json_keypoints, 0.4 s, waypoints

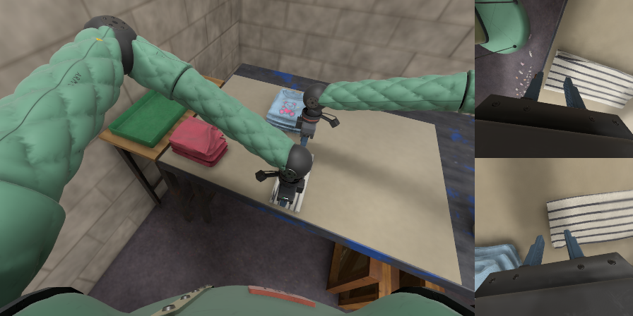R 709 -271 889, -9 -1 -100, -95 29 9, 40. L 466 -161 888, 3 -5 -100, 96 -29 5, 41. Base. Head 0 52. Camera 141 -5 1520, 61 0 -79, 0 -100 0
{"right": {"points": [719.7, -269.8, 1008.5, 737.2, -279.3, 886.4, 680.2, -261.9, 891.6]}, "left": {"points": [462.3, -154.4, 1007.6, 495.1, -169.7, 889.3, 437.0, -152.0, 886.5]}, "base": [0.0, 0.0, 0.000], "head": [-0.001, 0.899]}

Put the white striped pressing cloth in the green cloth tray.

{"right": {"points": [714.2, -281.7, 1001.2, 734.6, -290.2, 879.1, 677.4, -264.6, 883.9]}, "left": {"points": [453.6, -164.5, 1000.8, 489.9, -180.2, 883.5, 434.5, -155.5, 878.8]}, "base": [0.1, 0.0, 0.000]}
